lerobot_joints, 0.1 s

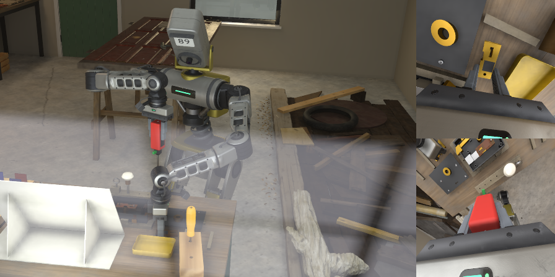R joints 100 8 -80 103 -78 99 93, 328 40 271, 0 0 -100, 6 -100 0, 42. L joints 75 34 -95 74 81 -74 -15, 519 204 16, 0 0 -100, 83 55 0, 29. Torso joints 403. Base. Camera 1733 1149 1027, -78 -49 -39, -55 84 3
{"right_j1.pos": 100.0, "right_j2.pos": 8.1, "right_j3.pos": -80.0, "right_j4.pos": 103.1, "right_j5.pos": -77.5, "right_j6.pos": 98.7, "right_j7.pos": 93.3, "right_grip.pos": 38, "left_j1.pos": 75.1, "left_j2.pos": 33.8, "left_j3.pos": -95.2, "left_j4.pos": 73.6, "left_j5.pos": 81.5, "left_j6.pos": -73.8, "left_j7.pos": -14.8, "left_grip.pos": 27, "t1.pos": 402.7, "forward.pos": 0.0, "left.pos": 0.0, "turn_left.pos": 0.0}

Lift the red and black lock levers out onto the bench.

{"right_j1.pos": 100.1, "right_j2.pos": 8.1, "right_j3.pos": -79.9, "right_j4.pos": 103.0, "right_j5.pos": -77.4, "right_j6.pos": 98.8, "right_j7.pos": 93.3, "right_grip.pos": 29, "left_j1.pos": 75.1, "left_j2.pos": 33.8, "left_j3.pos": -95.2, "left_j4.pos": 73.6, "left_j5.pos": 81.4, "left_j6.pos": -73.8, "left_j7.pos": -14.8, "left_grip.pos": 40, "t1.pos": 402.8, "forward.pos": 0.0, "left.pos": 0.0, "turn_left.pos": 0.0}
